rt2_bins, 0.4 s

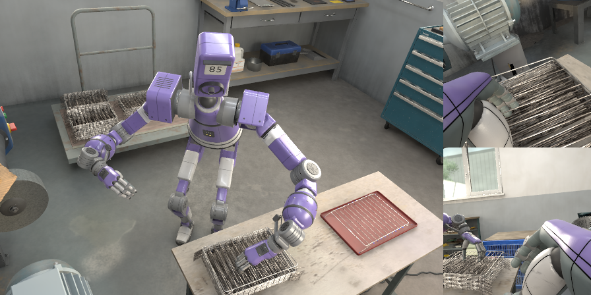R 429 -216 755, -7 79 -61, 78 43 46, 36, tips 15 21 124, 21 72 126, 4 72 125, -12 73 122. L 542 278 629, -20 -13 -97, -58 81 1, 73, tips 14 -3 125, 20 -93 126, 4 -89 126, -12 -89 121. Base. Camera 1345 218 1738, -79 -9 -60, -19 98 10

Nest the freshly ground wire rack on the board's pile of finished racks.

0 128 128 128 128 128 128 159 128 128 128 128 128 128 128 128 128 128 128 128 128 128 128 128 128 128 39 128 131 128 128 126 128 128 125 128 128 125 128 128 128 128
